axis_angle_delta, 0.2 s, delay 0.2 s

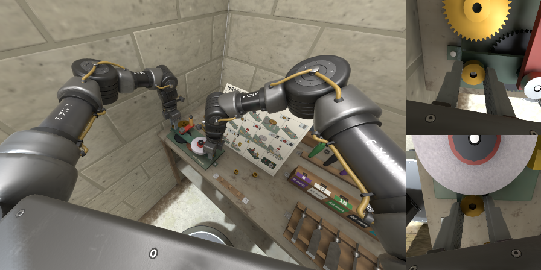R 482 47 69, 0 0 -100, 96 -28 0, 27. L 629 292 69, 0 0 -100, -63 -78 0, 27. Base. Camera 126 17 622, 64 14 -76, 21 -98 0

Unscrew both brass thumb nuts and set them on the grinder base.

right position: 0.2 0.0 0.1; rotation: 0.00 0.00 1.00 28.6; gripper: 3.7
left position: 0.0 0.0 0.1; rotation: 0.00 0.00 1.00 28.6; gripper: 3.7
base: 0.0 0.0 0.0
